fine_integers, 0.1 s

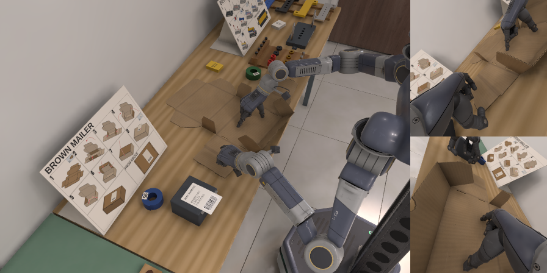R 549 -15 12, 2 0 -100, 44 90 1, 73, tips 15 -14 122, 15 105 124, 6 43 74, -10 40 66, -22 39 59. L 476 251 44, 20 -6 -98, -92 33 -21, 27, tips 16 -18 106, 16 -76 108, 6 -44 74, -10 -40 66, -21 -39 59. Base. Camera 66 928 1063, 41 -54 -74, -80 -59 -2
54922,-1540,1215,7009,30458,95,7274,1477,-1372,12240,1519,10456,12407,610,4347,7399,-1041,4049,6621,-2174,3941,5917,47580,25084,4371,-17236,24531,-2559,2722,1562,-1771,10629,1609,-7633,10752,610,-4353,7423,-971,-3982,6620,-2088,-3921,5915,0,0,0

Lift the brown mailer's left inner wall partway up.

54369,-1788,-1291,6743,30663,-71,5766,1577,328,12640,1936,9116,12782,612,4326,7415,-1052,4071,6625,-2153,3941,5911,48274,26201,1239,-17973,24213,-2134,2740,1629,-1710,10681,1635,-7592,10768,611,-4350,7358,-979,-3990,6548,-2060,-3920,5904,-3,5,0
